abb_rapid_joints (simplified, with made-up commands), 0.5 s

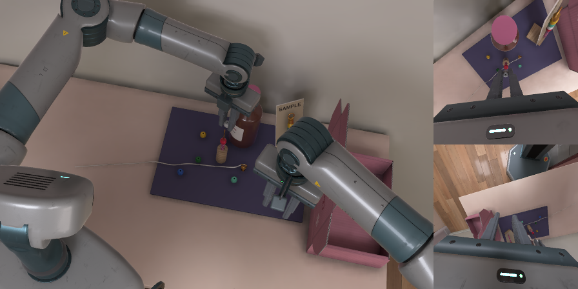R joints 118 52 -90 131 -63 95 -100, 417 -237 416, 0 0 -100, 0 100 0, 36. L joints 97 14 -104 87 97 -78 72, 632 6 211, 0 0 -100, 0 -100 0, 16. Torso joints 762. Base. Camera -25 -303 1411, 43 22 -88, 55 -83 7
T_ROB_R: MoveAbsJ [118.1,52.2,-90.4,131.0,-62.7,95.2,-100.0], v10, fine, tool0;
T_ROB_R: g_MoveTo 35.8;
T_ROB_L: MoveAbsJ [96.5,13.6,-104.0,86.6,97.1,-78.1,71.7], v10, fine, tool0;
T_ROB_L: g_MoveTo 16.0;
Set_torso [761.9];
Set_base [0.0,0.0,0.0];

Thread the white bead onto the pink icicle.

T_ROB_L: MoveAbsJ [95.3,13.9,-104.6,87.9,95.7,-77.0,72.9], v40, fine, tool0;
T_ROB_L: g_MoveTo 13.3;
Set_base [-0.1,0.2,0.0];
